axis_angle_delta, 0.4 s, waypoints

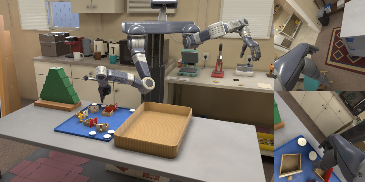R 130 -462 68, 0 -1 -100, -94 35 0, 29, tips 15 17 124, 15 77 125, 7 44 74, -10 40 66, -22 39 60. L 366 472 336, 0 0 -100, -100 0 0, 96, tips 15 12 123, 21 -106 124, 4 -106 125, -13 -107 122, -28 -104 102. Base. Camera 1630 -737 629, -90 31 -32, 32 95 0

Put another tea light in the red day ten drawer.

right position: -0.1 0.3 -3.7; rotation: 0.38 0.00 -0.92 1.0; gripper: 2.9; thumb: 0.0 0.0 0.0; index: 0.0 0.0 0.0; middle: 0.0 0.0 0.0; ring: 0.0 0.0 0.0; little: 0.0 0.0 0.0
left position: 0.0 0.0 0.0; rotation: 0.70 -0.68 -0.23 0.1
base: 0.0 0.0 0.0
